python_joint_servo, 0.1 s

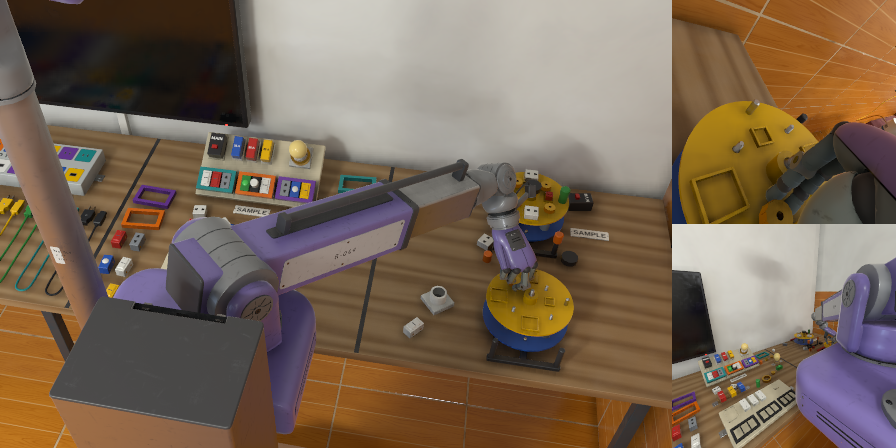R joints 41 75 157 -35 -86 110, 433 -485 100, 1 0 -100, -82 -57 -1, 17, tips 15 30 121, 24 62 122, 6 62 123, -8 29 65, -17 30 57. Torso joints 702. Base. Camera -623 -305 1312, 68 13 -72, 19 -98 0
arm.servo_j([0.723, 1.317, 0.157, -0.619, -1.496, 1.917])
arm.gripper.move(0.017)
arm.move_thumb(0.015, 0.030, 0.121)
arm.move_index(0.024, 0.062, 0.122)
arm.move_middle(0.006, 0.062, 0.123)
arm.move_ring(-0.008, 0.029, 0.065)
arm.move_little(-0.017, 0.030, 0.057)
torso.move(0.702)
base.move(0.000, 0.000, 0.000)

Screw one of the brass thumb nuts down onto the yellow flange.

arm.servo_j([0.758, 1.340, 0.217, -0.450, -1.800, 2.354])
arm.gripper.move(0.003)
arm.move_thumb(0.016, 0.041, 0.118)
arm.move_index(0.022, 0.056, 0.121)
arm.move_middle(0.006, 0.056, 0.120)
arm.move_ring(-0.008, 0.029, 0.063)
arm.move_little(-0.017, 0.030, 0.058)
